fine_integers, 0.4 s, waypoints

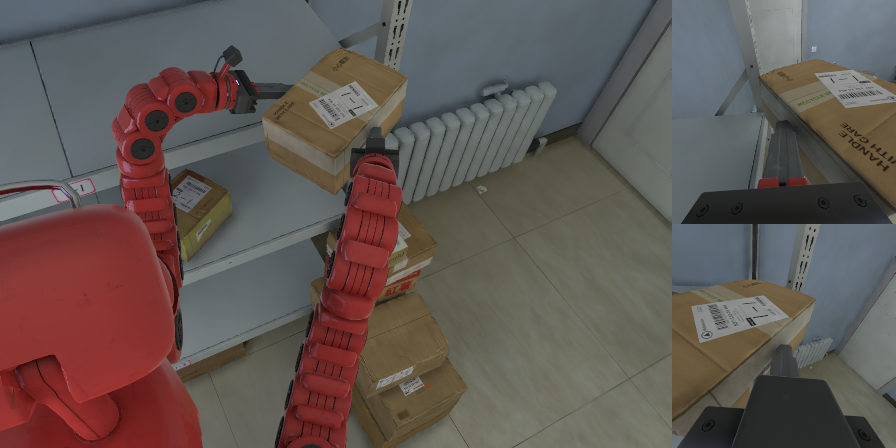R 630 382 1468, 52 79 -32, 85 -52 9, 0. L 541 548 1468, 96 -1 -29, -1 -100 1, 0. Camera 181 -211 2189, 32 49 -81, 89 -46 7
62992,38248,146794,-18893,-11430,-14345,0,54067,54771,146823,25097,-39,18639,0

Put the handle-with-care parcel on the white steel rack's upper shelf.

56379,46503,150518,-18180,-11914,-13926,35,48572,60505,150388,25073,138,18826,0
